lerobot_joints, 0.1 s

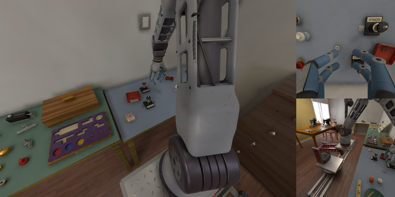R joints 23 29 105 0 46 -113, 800 -214 123, 0 0 -100, 1 100 0, 32, tips 18 -24 147, 18 24 147, -18 24 147, -18 -24 146. Torso joints 335. Base. Head -31 45. Camera 306 149 549, 61 -36 -71, -51 -86 0
{"j1.pos": 23.5, "j2.pos": 29.1, "j3.pos": 104.9, "j4.pos": 0.2, "j5.pos": 46.1, "j6.pos": -112.9, "grip.pos": 25, "thumb_x.pos": 18.5, "thumb_y.pos": -23.8, "thumb_z.pos": 146.6, "index_x.pos": 18.4, "index_y.pos": 24.1, "index_z.pos": 146.7, "middle_x.pos": -18.4, "middle_y.pos": 24.0, "middle_z.pos": 146.5, "ring_x.pos": -18.4, "ring_y.pos": -23.8, "ring_z.pos": 146.4, "t1.pos": 335.3, "forward.pos": 0.0, "left.pos": 0.0, "turn_left.pos": 0.0, "pan.pos": -30.6, "tilt.pos": 45.0}

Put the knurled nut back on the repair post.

{"j1.pos": 25.5, "j2.pos": 34.1, "j3.pos": 101.3, "j4.pos": 0.1, "j5.pos": 44.2, "j6.pos": -115.0, "grip.pos": 25, "thumb_x.pos": 18.5, "thumb_y.pos": -24.1, "thumb_z.pos": 146.6, "index_x.pos": 18.4, "index_y.pos": 23.9, "index_z.pos": 146.8, "middle_x.pos": -18.4, "middle_y.pos": 23.2, "middle_z.pos": 146.7, "ring_x.pos": -18.4, "ring_y.pos": -24.0, "ring_z.pos": 146.4, "t1.pos": 335.3, "forward.pos": 0.1, "left.pos": 0.1, "turn_left.pos": 0.0, "pan.pos": -30.7, "tilt.pos": 44.9}
